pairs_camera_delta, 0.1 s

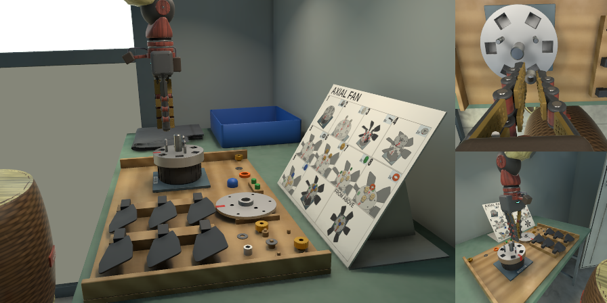R -160 -77 1020, 3 96 26, 19 25 -95, 14. Base. Camera 387, -3 -96 -28

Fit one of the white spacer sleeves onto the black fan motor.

position x=-8 y=+9 z=+19 rotation rx=+0.4 ry=-0.7 rz=+0.2 grip=-2 | base forward=+0 left=+0 turn_left=+0.0
